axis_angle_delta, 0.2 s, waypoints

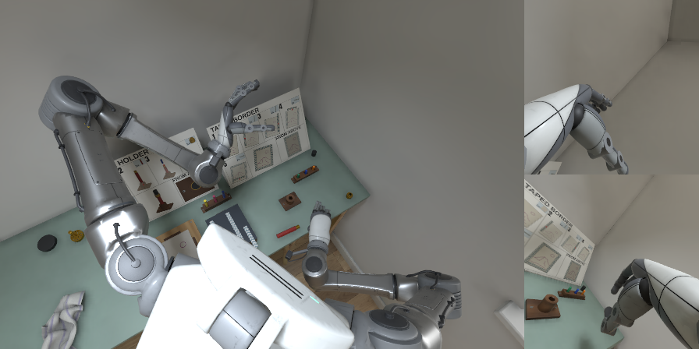R 466 -110 153, 65 0 -76, 76 5 64, 15, tips 16 29 122, 18 73 123, 7 46 80, -11 44 71. L 558 121 552, 56 -82 15, -71 -56 -42, 104, tips 9 10 133, 25 -112 135, 6 -113 135, -11 -113 131. Base. Camera 57 -23 1139, 46 13 -88, 28 -96 0

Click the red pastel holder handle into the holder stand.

right position: -0.8 2.9 -3.0; rotation: -0.21 0.96 0.18 16.4; thumb: 0.0 -0.1 0.0; index: 0.0 0.0 0.0; middle: 0.0 0.0 0.0; ring: 0.0 0.0 0.0
left rotation: 0.20 -0.95 0.24 0.1
base: 0.0 0.0 0.0
